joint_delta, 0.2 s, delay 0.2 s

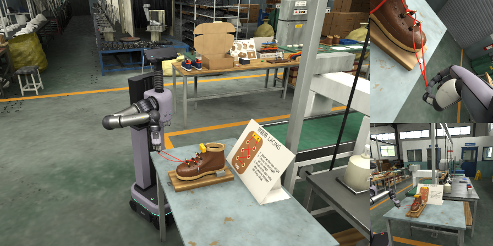R joints 133 93 63 126 -111 -94 70, 402 -341 131, -10 8 -99, 76 -63 -13, 0, tips 15 34 91, 16 44 92, 6 38 53, -9 36 47. Torso joints 676. Base. Camera 1423 -1220 968, -61 66 -44, 74 68 -1

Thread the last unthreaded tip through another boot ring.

R517528519519529478456501t501508495i501493496m500500500r500500500 B500500500
